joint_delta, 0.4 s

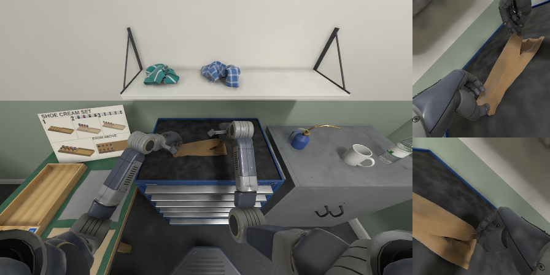R joints -29 36 24 86 -9 -74 -5, 611 -82 1026, 13 6 -99, 98 14 13, 0, tips 16 44 121, 20 58 125, 5 55 124, -12 53 122, -28 55 109. L joints 45 38 -60 97 34 -67 2, 560 150 1011, 15 -8 -99, -91 38 -16, 28, tips 15 -25 124, 21 -68 125, 4 -69 125, -12 -69 122, -28 -71 109. Torso joints 687. Base. Head 0 46. Camera 115 1 1549, 70 0 -72, 0 -100 0

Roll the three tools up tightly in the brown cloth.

Rt500508497i500492497m500498499r500500500l500500500 L525549483454666509308501t500500500i500500500m500500500r500500500l500500500 B500500500
